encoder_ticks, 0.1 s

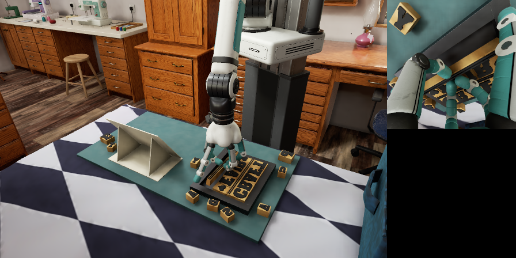R joints -40 50 103 10 23 -85, 459 360 51, 2 10 -99, -45 89 8, 11, tips 0 -13 133, 100 -33 139, 8 11 133, -8 11 132, -102 -33 138. Torso joints 741. Base. Camera 847 866 567, -42 -74 -52, -86 51 -4
1590,2619,3218,2157,2304,1080,11,0,-13,133,100,-33,139,8,11,133,-8,11,132,-102,-33,138,741,0,0,2048

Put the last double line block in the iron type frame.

1589,2631,3214,2159,2295,1078,0,0,-11,131,100,-33,139,8,9,132,-8,7,130,-105,-34,136,742,0,0,2048
